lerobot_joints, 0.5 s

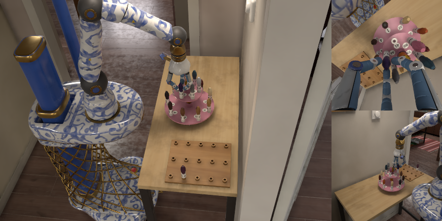R joints -25 6 -13 119 2 55 -17, 408 79 1027, 1 0 -100, 88 47 1, 26, tips 0 -21 146, 18 11 146, -18 10 147. Torso joints 540. Base. Camera 601 -1028 2070, -16 67 -73, 99 15 -9
{"j1.pos": -25.0, "j2.pos": 5.6, "j3.pos": -12.9, "j4.pos": 119.1, "j5.pos": 1.5, "j6.pos": 55.1, "j7.pos": -16.8, "grip.pos": 18, "thumb_x.pos": 0.0, "thumb_y.pos": -20.8, "thumb_z.pos": 146.3, "index_x.pos": 17.9, "index_y.pos": 10.5, "index_z.pos": 146.4, "middle_x.pos": -18.1, "middle_y.pos": 10.1, "middle_z.pos": 146.6, "t1.pos": 540.0, "forward.pos": 0.0, "left.pos": 0.0, "turn_left.pos": 0.0}

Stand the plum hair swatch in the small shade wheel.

{"j1.pos": -20.2, "j2.pos": 3.1, "j3.pos": -16.2, "j4.pos": 114.0, "j5.pos": 0.9, "j6.pos": 62.8, "j7.pos": -25.3, "grip.pos": 19, "thumb_x.pos": 0.0, "thumb_y.pos": -20.9, "thumb_z.pos": 146.3, "index_x.pos": 18.6, "index_y.pos": 10.8, "index_z.pos": 146.4, "middle_x.pos": -18.5, "middle_y.pos": 10.4, "middle_z.pos": 146.6, "t1.pos": 539.9, "forward.pos": 0.0, "left.pos": 0.2, "turn_left.pos": 0.0}
